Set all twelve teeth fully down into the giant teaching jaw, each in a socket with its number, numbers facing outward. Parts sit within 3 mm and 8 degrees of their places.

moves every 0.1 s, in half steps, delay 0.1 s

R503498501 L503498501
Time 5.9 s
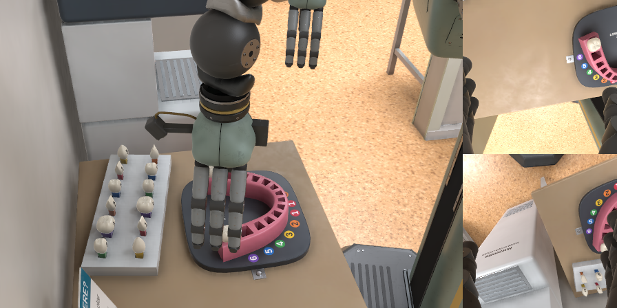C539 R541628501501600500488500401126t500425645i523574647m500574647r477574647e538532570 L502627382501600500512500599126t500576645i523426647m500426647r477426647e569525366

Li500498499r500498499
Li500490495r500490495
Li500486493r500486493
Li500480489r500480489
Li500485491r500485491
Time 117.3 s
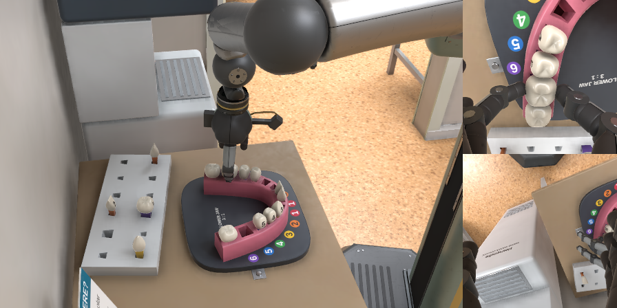C539 R541629501501600500488500401126t500425645i523574647m500574647r477574647e538532570 L504678458499600499491499400028t500524644i523421644m500479646r477421645e520572396

L503494501m500500499e496494502
L503484501t500505500i500498499m500496500r500498499e499484503
L502470499t500507500i500488494m500493500r500488493
L491456495500510500500t500505500i500483490r500483489
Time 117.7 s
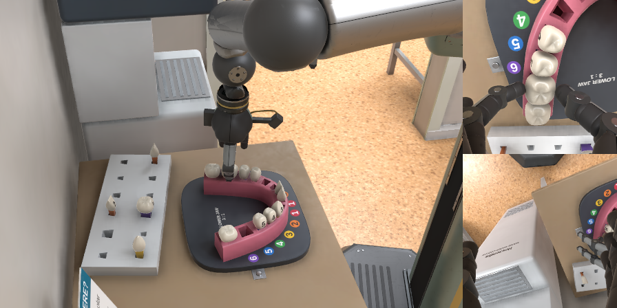C539 R541628501501600500488500401126t500425645i523574647m500574647r477574647e538532570 L504677458499600499491498400031t500526644i523421644m500477646r477420645e520570397

L478448488500526500500i500484490r500484489
L458466476500548500500i500488491m500499500r500489491
L437484467500566500500i500492494r500492494
L423496460497580499500i500495496r500495496e499484503
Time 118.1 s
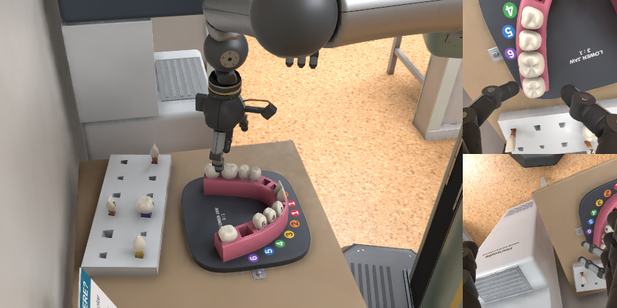C539 R541628501501600500488500401126t500425645i523574647m500574647r477574647e538532570 L499668455499600499471499404042t500530644i523403634m500471646r477403634e522564394

L415498455497592499500e496482510
L412502454500596500500i500499499r500499499e492486518
L415508455500594500500e490490523
L422512458499586503500i500499499r500496497e487504527
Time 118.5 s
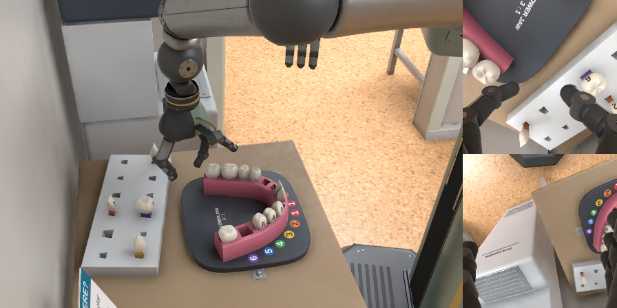C539 R541629501501600500488500401126t500425645i523574647m500574647r477574647e538531570 L480668445501600500418500442042t500531644i523398630m500471646r477400632e521561395

L433516463499574503500e486518525
L455514475501552502500r500499499e489520520
L474510485501532502500e493516514
L490502496499516503500e495512513
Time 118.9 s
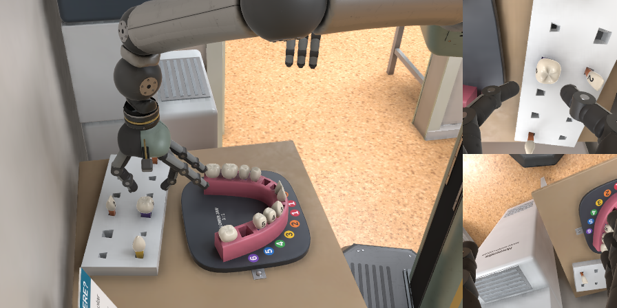C539 R541628501501600500488500401126t500425645i523574647m500574647r477574647e538531570 L465672437500600500400500493042t500531644i523397629m500471646r477397629e519563399

L500498500
hold
hold
L503510501
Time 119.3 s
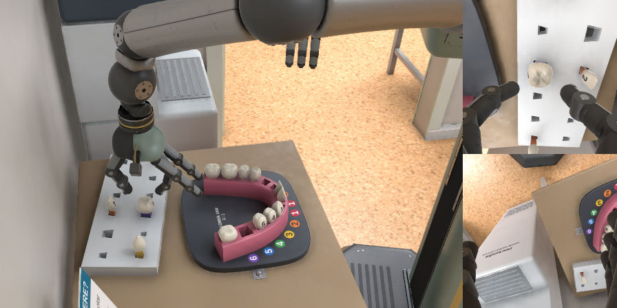C539 R541628501501600500488500401126t500425645i523574647m500574647r477574647e538532570 L464672436500600500400500500042t500531644i523397629m500471646r477397629e519564400

L503522501
L503530503499498498500
L502530504
L503526501
